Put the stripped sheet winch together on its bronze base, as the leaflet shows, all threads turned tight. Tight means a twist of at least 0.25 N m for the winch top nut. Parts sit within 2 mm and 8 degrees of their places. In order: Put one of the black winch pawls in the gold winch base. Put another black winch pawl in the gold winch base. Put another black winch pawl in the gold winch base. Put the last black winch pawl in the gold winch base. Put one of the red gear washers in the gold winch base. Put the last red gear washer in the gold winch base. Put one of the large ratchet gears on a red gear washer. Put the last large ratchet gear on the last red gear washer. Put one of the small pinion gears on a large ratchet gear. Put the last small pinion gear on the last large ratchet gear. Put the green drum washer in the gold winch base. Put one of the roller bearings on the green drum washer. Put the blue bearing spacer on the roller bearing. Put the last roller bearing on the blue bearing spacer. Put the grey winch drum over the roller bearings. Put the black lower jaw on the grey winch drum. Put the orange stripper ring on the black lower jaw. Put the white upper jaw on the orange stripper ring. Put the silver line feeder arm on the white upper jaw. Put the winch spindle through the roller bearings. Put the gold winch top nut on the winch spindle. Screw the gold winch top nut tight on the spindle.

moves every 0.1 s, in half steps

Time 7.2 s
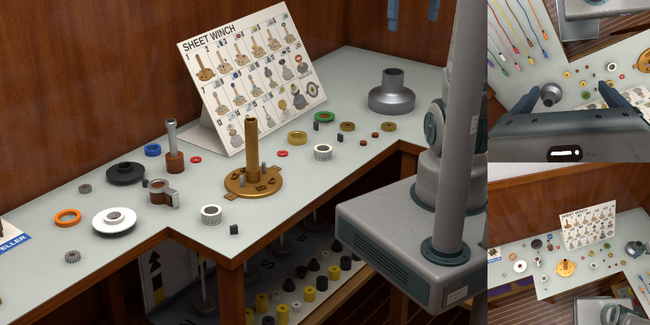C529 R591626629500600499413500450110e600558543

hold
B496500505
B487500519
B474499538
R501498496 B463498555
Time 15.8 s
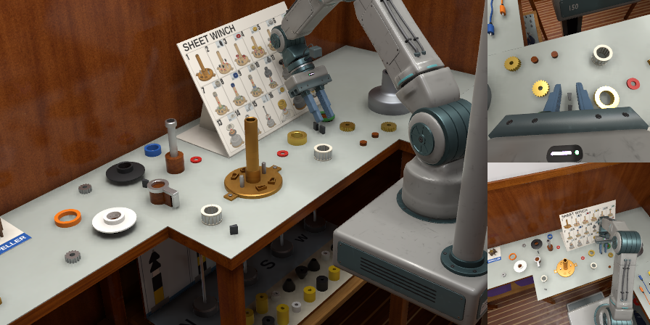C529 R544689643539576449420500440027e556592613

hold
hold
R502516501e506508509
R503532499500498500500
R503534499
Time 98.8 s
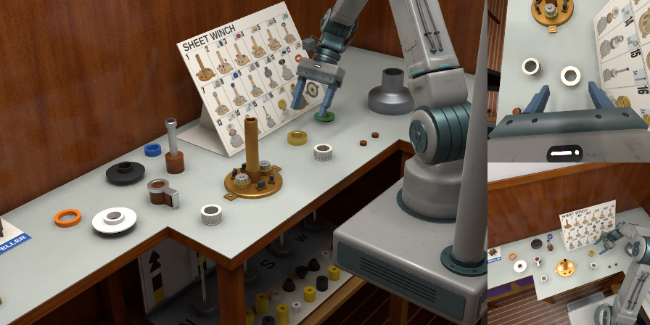C529 R533683644464583458423500564073e575578606

R556506596498510503500
R552514587498510503500
R544522571499508502500
R524530546500506500500
R511532522
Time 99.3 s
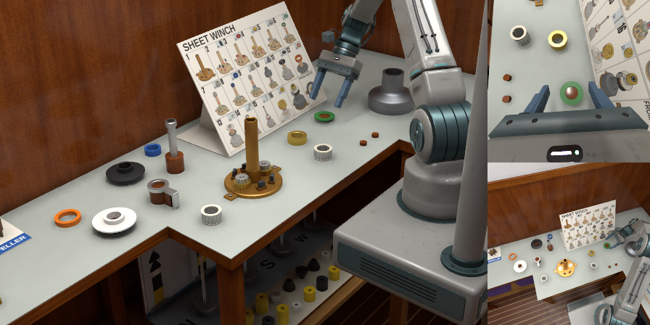C529 R545688664460582459429500570073e579589618

R503522507
hold
hold
hold
R497516498
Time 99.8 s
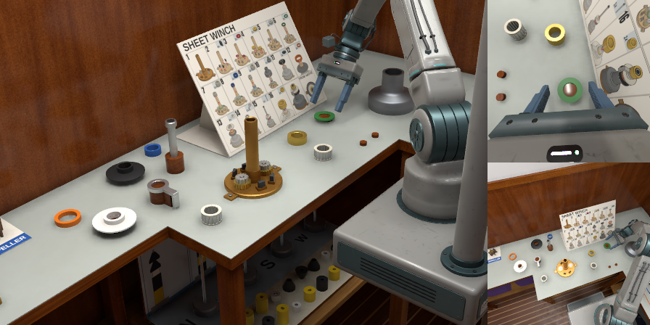C529 R545691665460582459429500570073e579590620

R493532495
R495534497
R498524499
R500512500
hold
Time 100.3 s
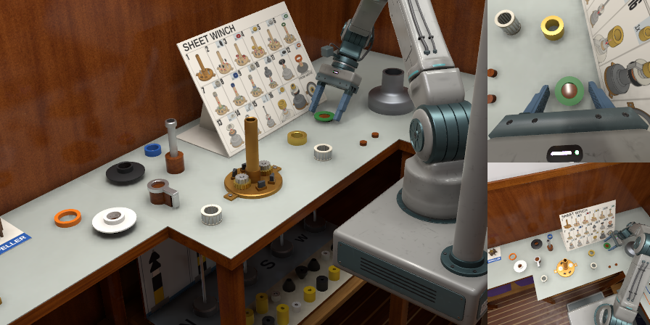C529 R544697665460582459429500570073e579593622

hold
R500500500500500500476
hold
hold
hold
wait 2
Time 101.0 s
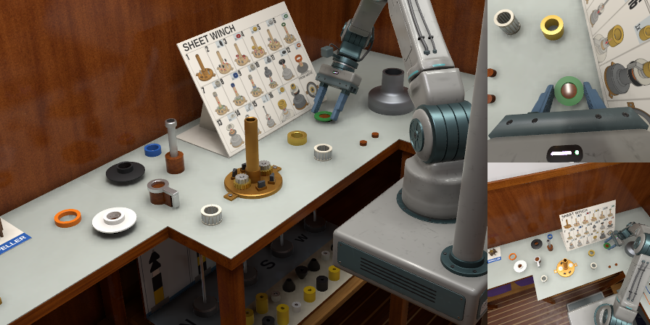C529 R544697665460582459429500570055e579593622

R497478493500500500490
R491458484
R477444463
R465444442
R455446428
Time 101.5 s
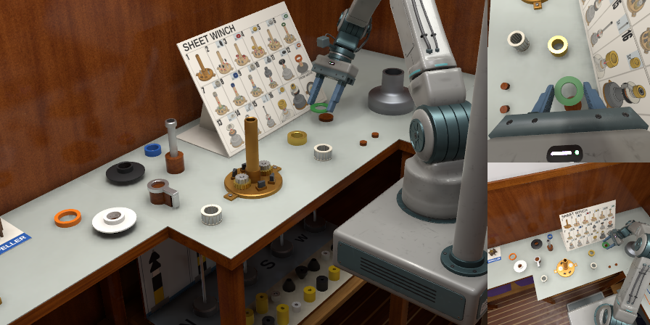C529 R540687657460582459429500570054e578585614

R452450421
R452452418
R452454418
R450456417
R450456417
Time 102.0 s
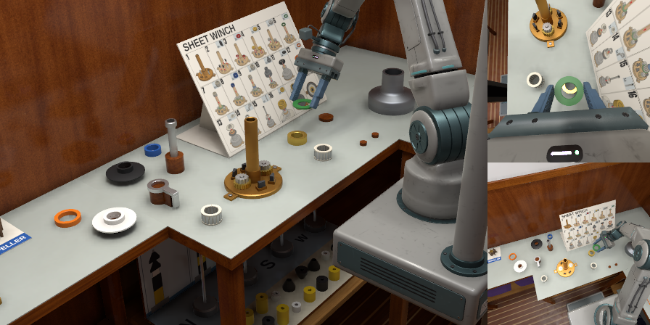C529 R527675636460582460429500570054e575572596

R450456417
R450458417
R450460417
R448458416
R448460416
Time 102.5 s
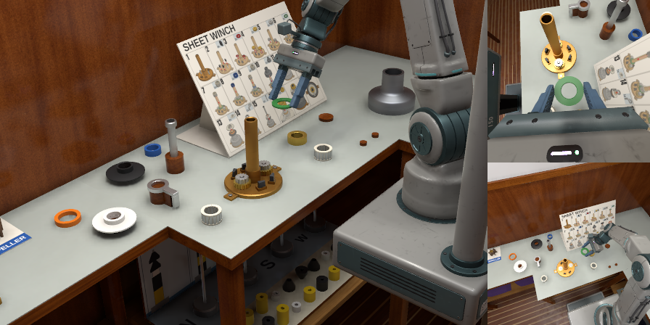C529 R514664614460582459429500570054e575564578

R449462415
R450466417
R450470417
R453476424
R459486433
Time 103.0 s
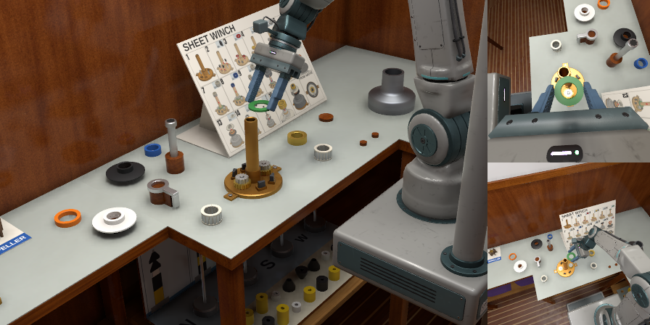C529 R500655592460582459429500570054e577560565

R471500454
R482512473
R492510490
R498504496
hold
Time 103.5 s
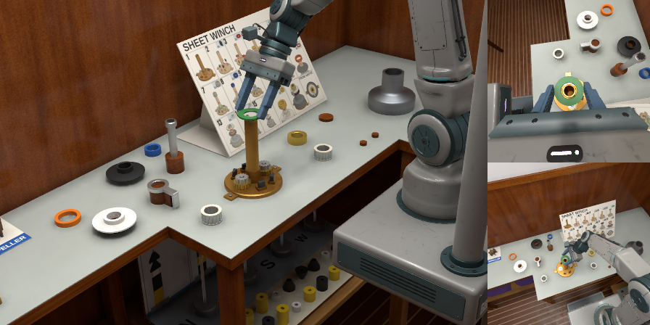C529 R496656585460582459429500570054e577560564

hold
R500506500
R500510500
R500512500
R500514500
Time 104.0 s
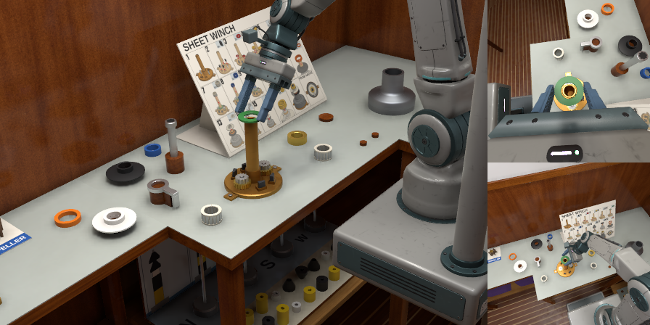C529 R496658585460582459429500570054e576560564

R500518500
R500526500
R501542498
R501556498
R500564500
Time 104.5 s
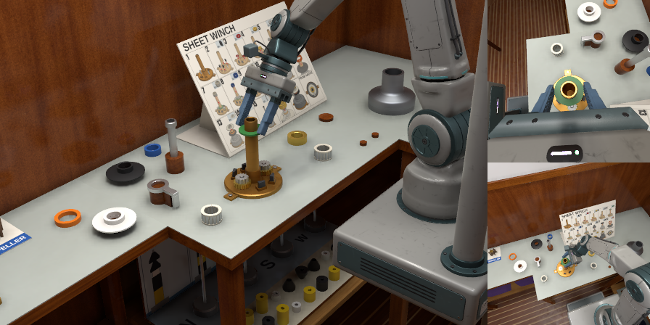C529 R496667585459582459429500570054e572562569

R500566500
R503566499
R503564499
R503558499
R503552499e480522544
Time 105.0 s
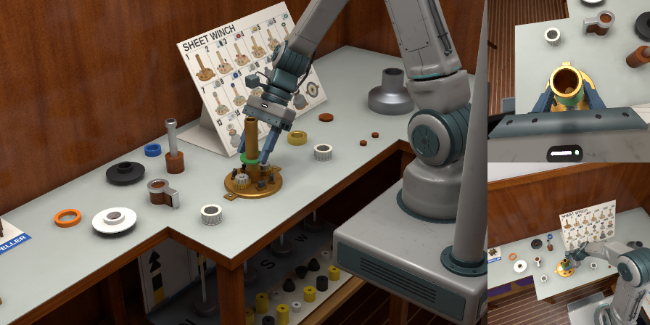C529 R496684585459582459429499570054e564567580

R501536498
R503520499
R503508499
hold
hold
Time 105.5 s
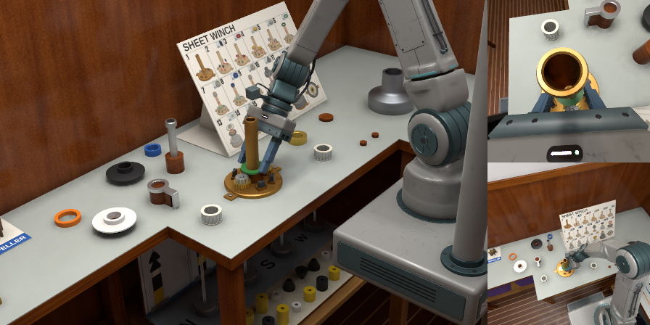C529 R496689585459582459429499570054e563569585

R503502499501500498510
R503502499501500498509
hold
hold
hold
hold
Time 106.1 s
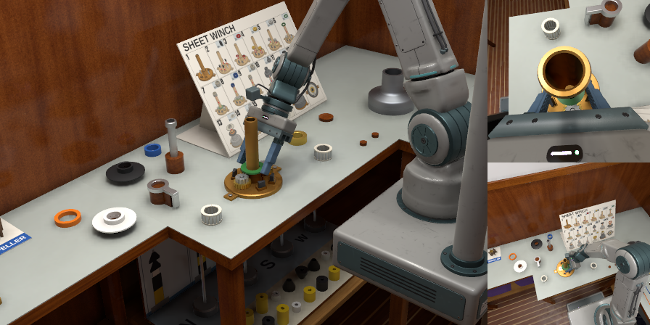C529 R496690584460582460429500570063e563569585

R505480506
R510462510500498500500
R506446502500494500500
R493440488501488498500
R477436470501482498500
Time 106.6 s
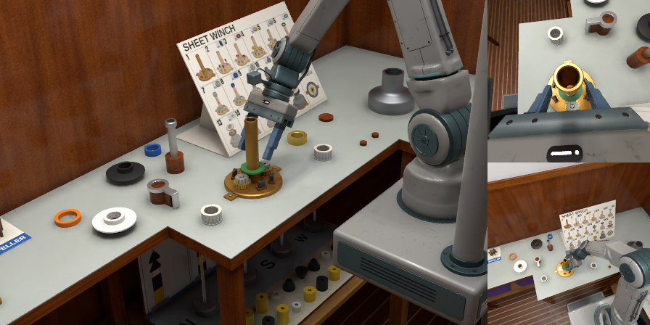C529 R497680585462582458426500567063e567565578

R464436454501478498500
R454446440502474497500
R449460426504472498500
R446482420503472499500
R447504418503472499500
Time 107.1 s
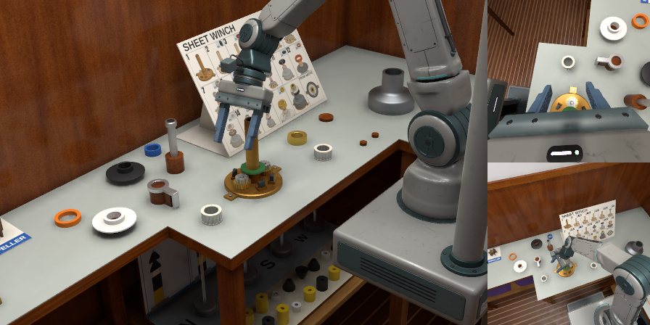C529 R485668568474584453412500548063e564564570

R451532423500472500500
R456554429500472500500
R465566445500478500500
R473568458500484500500
R485556475499490502500
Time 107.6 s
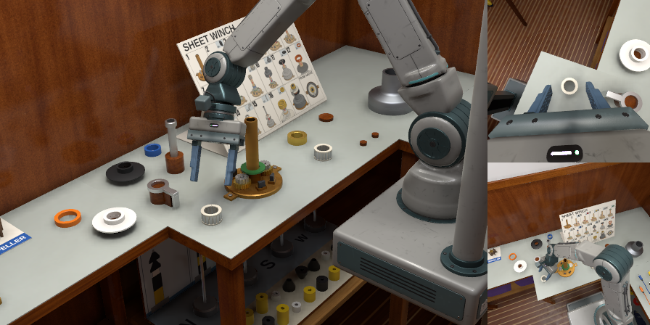C529 R475681551486585449404500527063e547572575

R494540491
R501520498
R503506499500500500500
hold
hold
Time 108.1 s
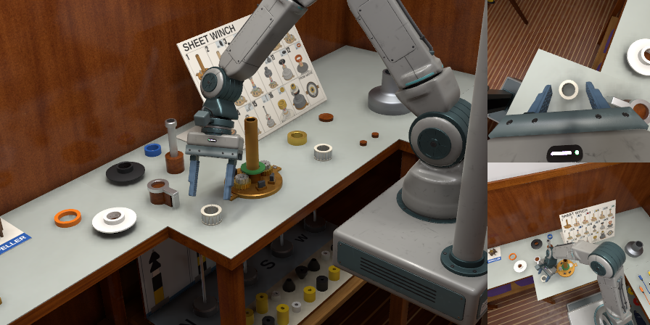C529 R474687550486585449403500525063e543575577

R502516501
R503532499
R503538499
R503532499
R503524499
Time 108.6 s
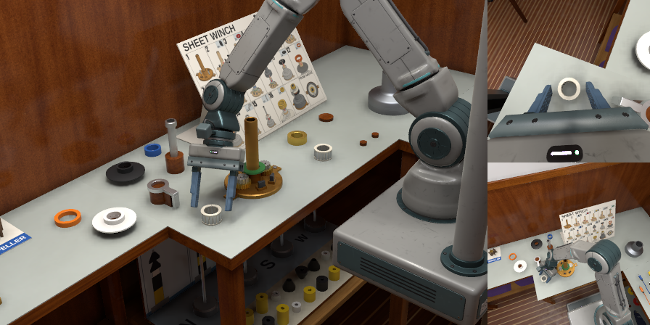C529 R474694550486585448403500525063e540578580

R500518500
R500510500
hold
hold
R500500500500500500474
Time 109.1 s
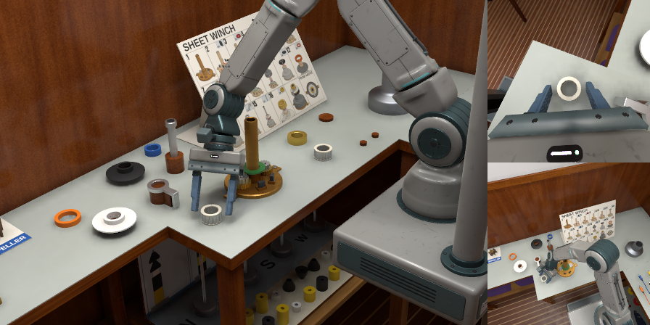C529 R474696550486585449403500525058e539579581

hold
hold
R500500500500500500492
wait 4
R502474504500498500500
R506446509500496500500
R517422524502488501500
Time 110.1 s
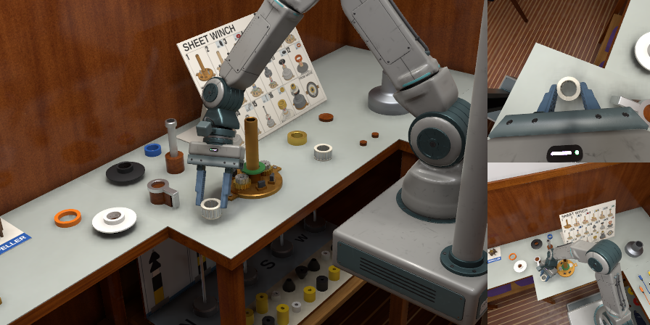C529 R475691551487585448403500524042e542577579

R526412540500480500500
R532406553500474500500
R535408558500472500500
R540412561500470500500
R541416564498470499500
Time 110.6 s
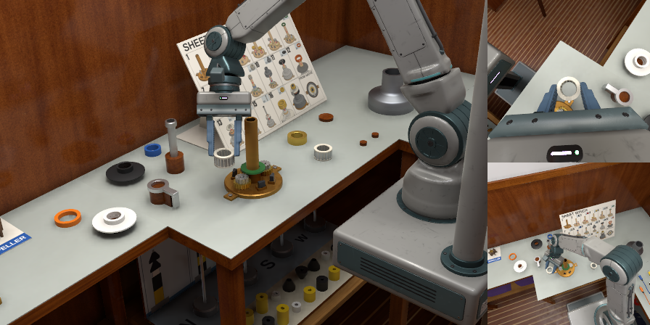C529 R484667564498585447400499502042e555569575

R543422568499470497500
R545432569501470498500
R543452565500474500500
R539474560500478500500
R527498545500484500500
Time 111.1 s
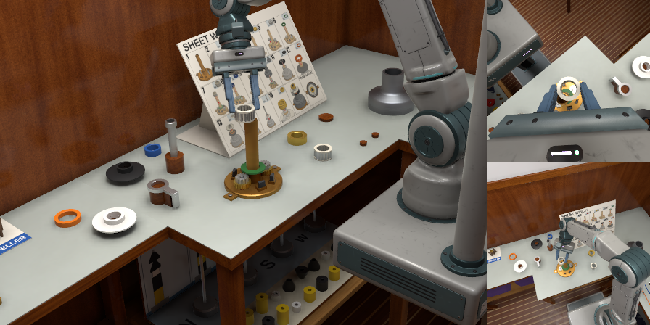C529 R495652581511585449403500478042e560567577

R515514525
R506514509500496500500
hold
hold
hold
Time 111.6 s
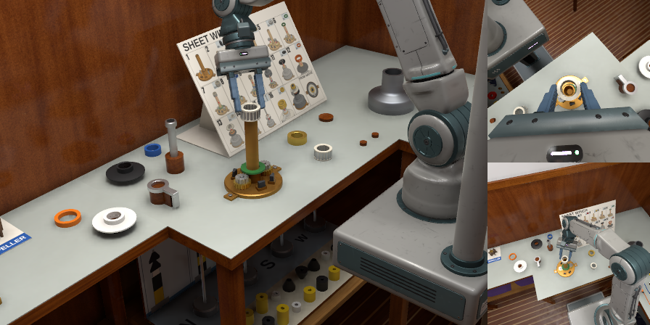C529 R497654585514585449404500473042e560568579

R503504502
R505508503
R505510503
R503512502
R502516501
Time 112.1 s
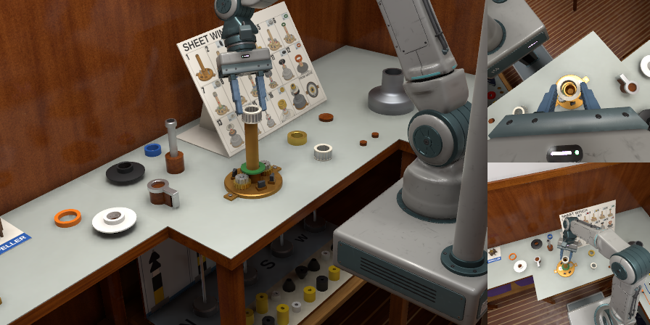C529 R498655585513585449404499473042e560568579

R502526501e494508515
R500548500
R502566501501500496500
R504566501
R506570499
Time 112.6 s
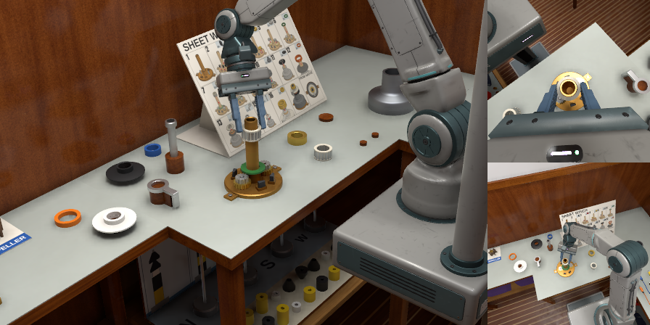C529 R497668585514585449404500474042e557571584

R506566499
R506566499
R506562499
R506554499
R506538499
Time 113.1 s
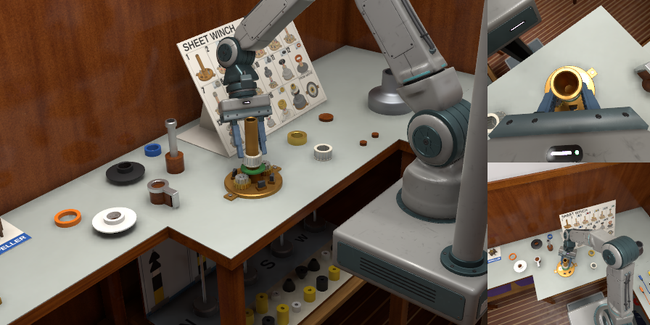C529 R497683586513585449404499474042e551576589

R506522499
R506510499
hold
hold
R507502497501500498510
